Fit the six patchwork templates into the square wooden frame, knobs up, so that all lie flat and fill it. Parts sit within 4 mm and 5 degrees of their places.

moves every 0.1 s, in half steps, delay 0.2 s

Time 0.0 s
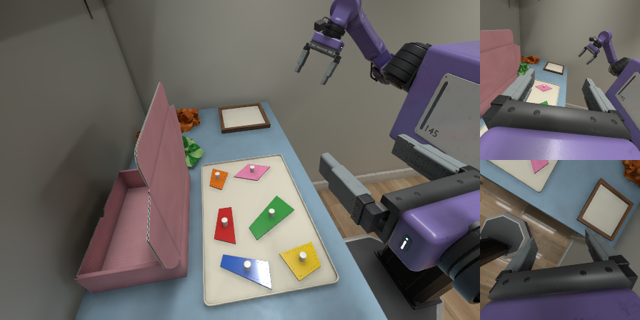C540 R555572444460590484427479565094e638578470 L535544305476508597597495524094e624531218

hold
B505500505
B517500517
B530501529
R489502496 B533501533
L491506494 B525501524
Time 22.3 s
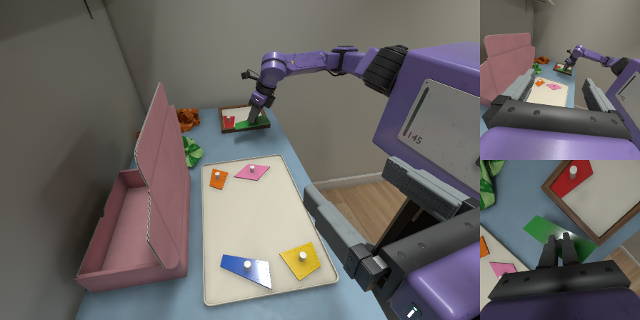C540 R503609445468593517547501588015e595568473 L527544294468508595595495532094e623531214

R494526592502512500500
R495520555502508500500
R498510527
hold
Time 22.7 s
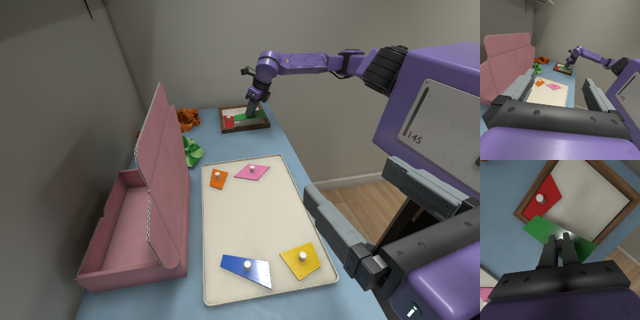C540 R502612461469593519554500584015e599570472 L527544294468508595595495532094e623531214

hold
hold
R500516500
R498532500
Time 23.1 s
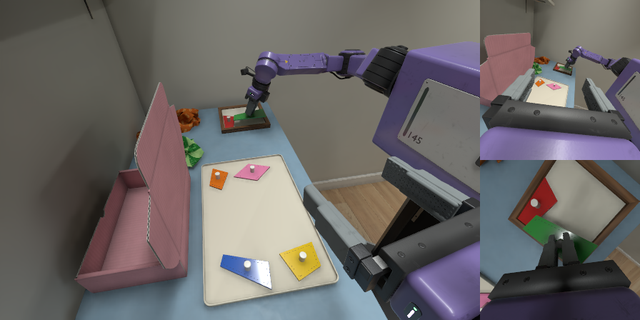C540 R501613463469593520555500584015e600570472 L527544293468508595595495532094e623531214

R500542500
R500538500
R502528500
R500518500
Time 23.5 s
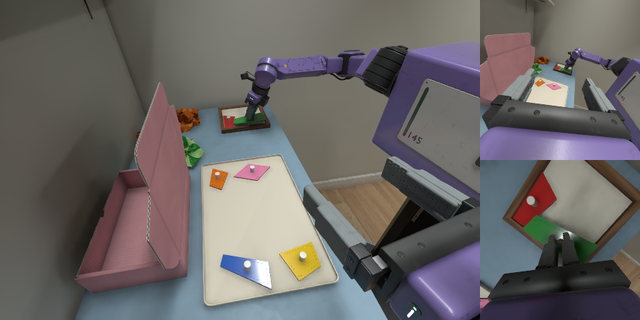C540 R501618463469593520555500584015e600571472 L527544294468508595595495532094e623531214

R500510500
hold
hold
hold
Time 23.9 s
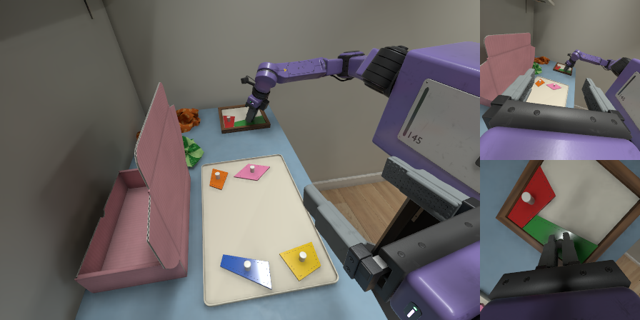C540 R501622463469593520555500584015e600572472 L527544294468508595595495532094e623531214

R500500498500500500518
hold
hold
hold
R502486500500500500506
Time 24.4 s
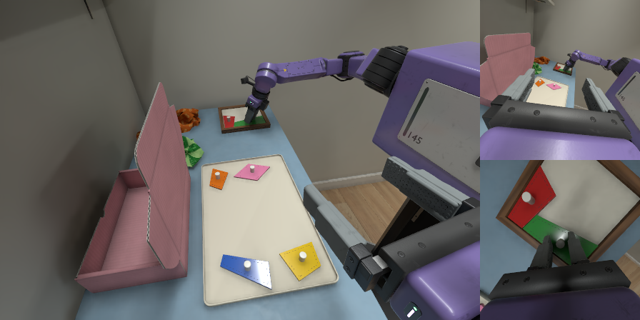C540 R501622463469593520555500584033e600572472 L527544294468508595595495532094e623531214

R502460500
R494442485500494500500
R483442452500480502500
R476454416500468502500
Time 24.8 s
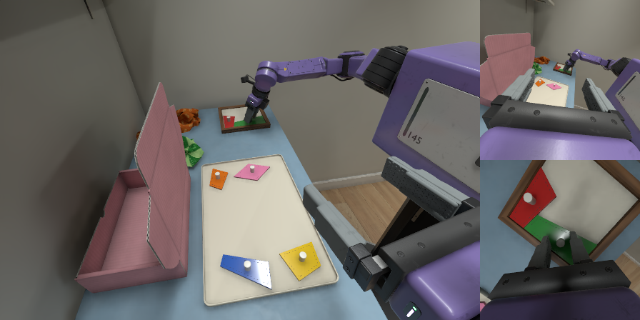C540 R501619463469593520555500584039e600571472 L527544294468508595595495532094e623531214

R477466390500460502500
R485476377500456502500
R492482370501454504500
R498486369501454504500
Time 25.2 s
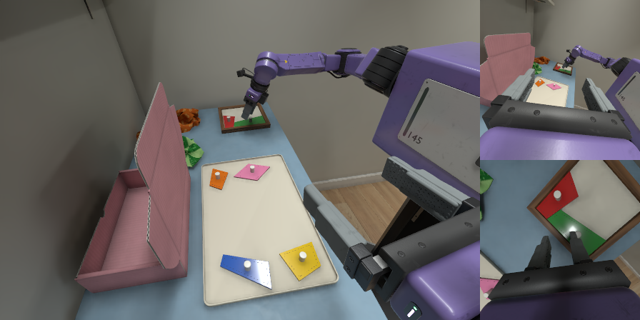C540 R498610451465592515541500591039e595569473 L527544294468508595595495532094e623531214

R500488369501456504500
R502492368501456504500
R506494368498456502500
R510494367498454502500
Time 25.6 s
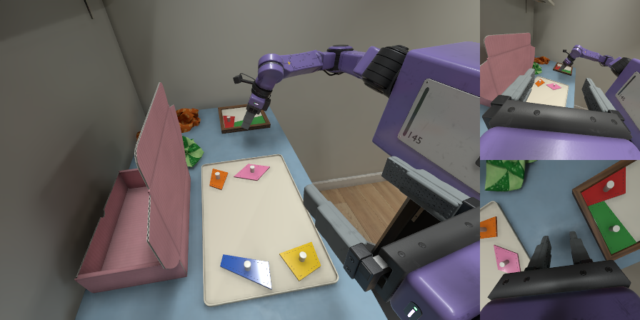C540 R497607427460592506514500599039e587565473 L527544294468508595595495532094e623531214

R514494367498454502500
R516496367499454504500
R518498366497454505500
R520500368496454503500
